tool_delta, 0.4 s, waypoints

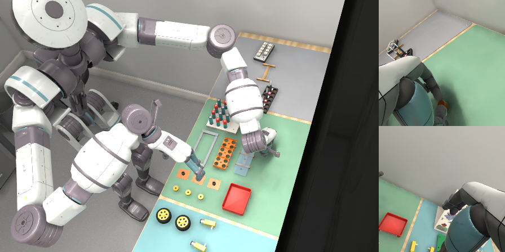R -181 1150 641, 0 100 0, 84 0 -54, 119, tips 21 -14 152, 30 130 154, 6 130 155. L 145 1542 910, 0 100 0, -44 0 -90, 2, tips 24 -42 134, 27 -74 136, 9 -54 81. Base. Camera 1558, -11 82 57, 99 14 0

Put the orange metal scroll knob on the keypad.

R500500500500500500500i500500500m500500500 L492479427500499511498t501492497i501507497m500499498 B500501500
